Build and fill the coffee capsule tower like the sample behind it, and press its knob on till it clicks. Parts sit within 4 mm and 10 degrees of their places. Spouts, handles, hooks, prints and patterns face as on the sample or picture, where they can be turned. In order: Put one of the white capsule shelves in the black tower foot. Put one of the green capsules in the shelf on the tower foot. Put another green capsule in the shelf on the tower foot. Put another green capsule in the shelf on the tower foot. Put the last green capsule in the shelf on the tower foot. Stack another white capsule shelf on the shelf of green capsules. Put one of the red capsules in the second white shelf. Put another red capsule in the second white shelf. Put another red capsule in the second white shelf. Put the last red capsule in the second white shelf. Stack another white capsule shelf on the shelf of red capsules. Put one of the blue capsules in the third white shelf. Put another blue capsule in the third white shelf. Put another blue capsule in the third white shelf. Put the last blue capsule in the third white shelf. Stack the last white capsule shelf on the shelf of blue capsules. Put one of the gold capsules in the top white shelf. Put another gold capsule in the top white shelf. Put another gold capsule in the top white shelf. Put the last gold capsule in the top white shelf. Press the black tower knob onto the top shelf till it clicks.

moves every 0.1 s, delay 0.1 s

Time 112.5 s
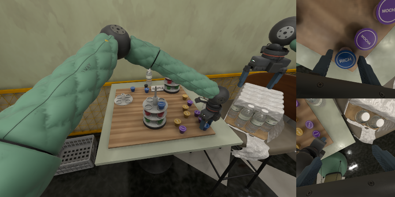C536 R620570364500600500599500486110e689544264 L582634363500600500587500549054e468522366

L499499499500500500484
hold
hold
hold
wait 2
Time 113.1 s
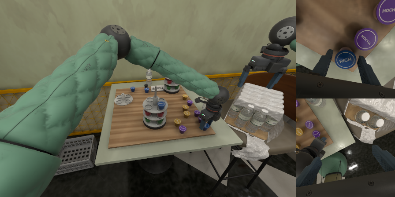C536 R620570364500600500599500486110e688544264 L582634363500600500587500549054e469522366

hold
hold
L499493499500500499496e504500499
L497483500e500496499
L492472502501504500500e493491499
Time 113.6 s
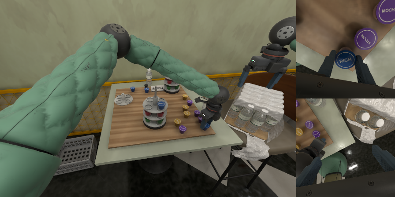C536 R620570364500600500599500486110e688544263 L582633363500600500587500549041e468521365

L485464506500510500500e483491501
L479461509500515500500
L473463512500518500500
L471466515500519500500
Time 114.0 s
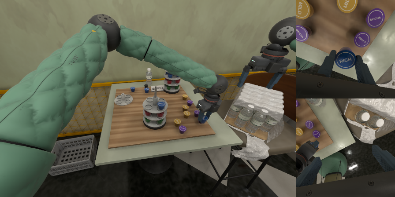C536 R619570364500600500599500486110e688544264 L576619366500600500594500535041e460515365

L469469517500519500500
L469471517500519501500e470497501
L468472518500520501500e470497500
L467473518500520500500e469499500
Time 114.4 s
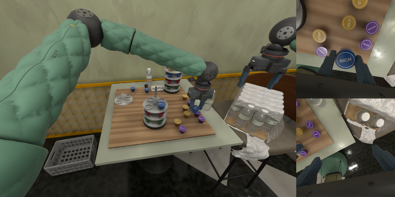C536 R620570364500600500599500486110e689544263 L564607373500600500600500508041e445511365

L466476518500519500500e468502500
L464478520500519500500e468504500
L464482520500519500500e469507500
L462484521500519500500e468507499
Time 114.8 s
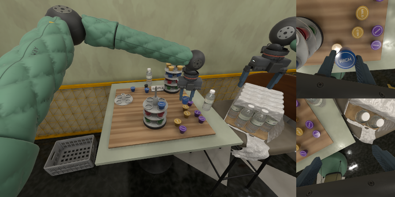C536 R620570364500600500599500486110e689544263 L550598381500600500598500480041e430509364

L462487520500519501500
L461489518500519501500
L460492513500518500500
L461496506500516500500e469508496
